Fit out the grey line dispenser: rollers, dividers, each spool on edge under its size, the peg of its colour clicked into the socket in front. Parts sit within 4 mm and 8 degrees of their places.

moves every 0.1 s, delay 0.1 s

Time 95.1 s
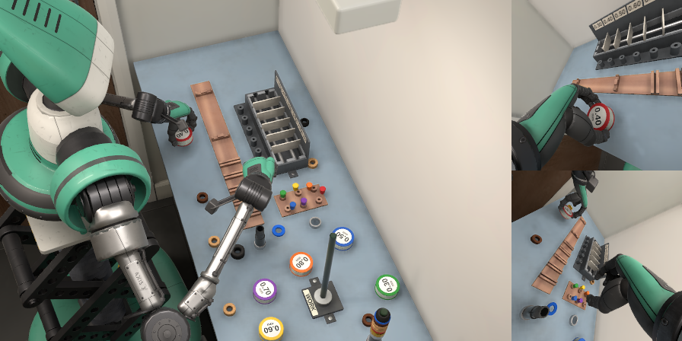C553 R507840497532592523478483596021t515522624i515572626m506544574r490540566l478539560e457823394 L451869559501600497444498417052t515489624i524422625m506422625r490460557l479459552e367849584

R500488549509504502500e522520531 L550479500488514494500
R499488549510504502500 L548478510487515494500
R499488549510504502500 L546477520487515493500
R499489549510504502500 L545477524487515493500
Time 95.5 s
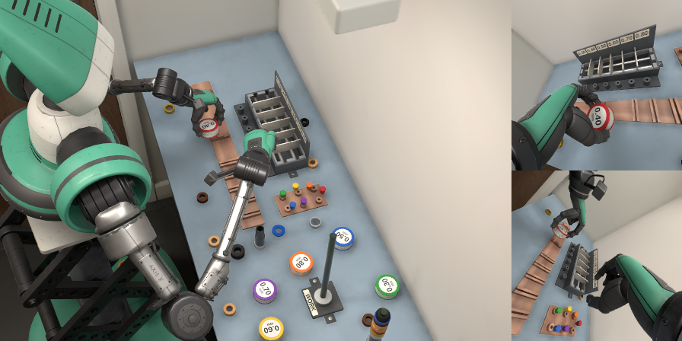C553 R506835519530589534485470594021t515522624i515572626m506544574r490540566l478539560e468831409 L473859560507597478427490433052t515489624i524422625m506422625r490458556l478458551e381848585

R499489549509504502500 L545477526487515493500
R499489549509504502500 L545477527487515492500
R499488549510504502500 L544477527487515492500
R499488549510504502500 L544477527487515492500
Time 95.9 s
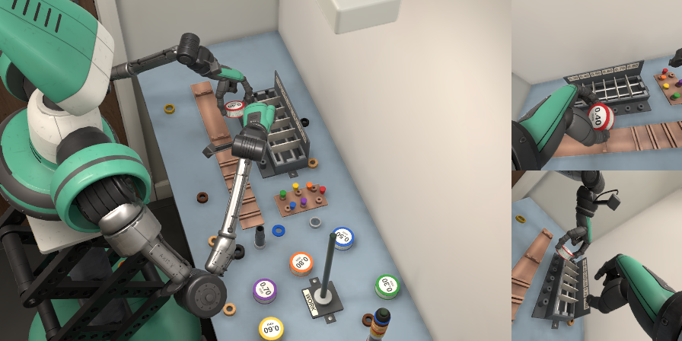C553 R506830539529586543491458590021t515522624i515572626m506544574r490540566l478539560e472838426 L491850570509591460413487452052t515489624i524422625m506422625r490458556l478458551e391844588

R499489549510504501500 L545477527487515493500
R499489549509504501500 L545478527488515493500
R499489549509504502500 L543479527488515493500
R499489549509504502500e494509547 L539481527487515493500
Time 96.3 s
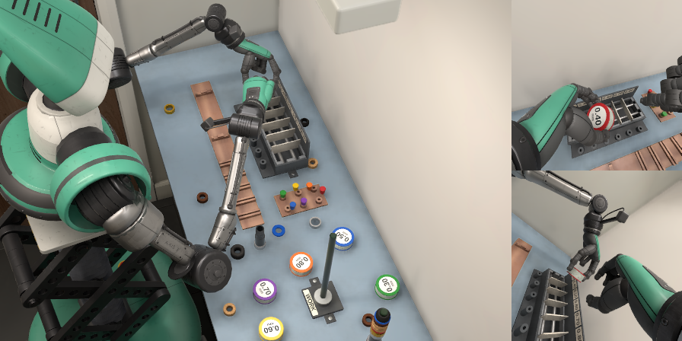C553 R505827556530581550496449586021t515522624i515572626m506544574r490540566l478539560e473841439 L506841579507583445405489471052t515489624i524422625m506422625r490458556l478458551e402838590

R499489549510504502500 L530485527487514493500
R499490547509504502500 L518490527488514493500
R500496541507503501500e500497529 L501498526489513493500
R502502533506503501500e508491516 L487503523490511494500
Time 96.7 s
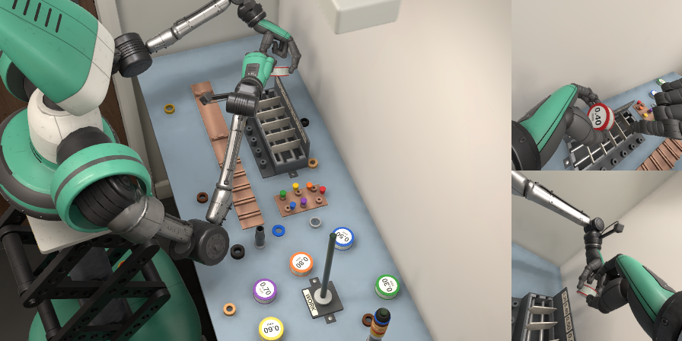C553 R505822575530576558502439579021t515522624i515572626m506544574r490540566l478539560e471843457 L517835589501572430400495493052t515489624i524422625m506422625r490458556l478458551e417826591

R503508523e509491506 L482506517493508496500
R504508513e506494503 L484505511496505497500
R503506506e503497501 L489504506498503499500
R502503502
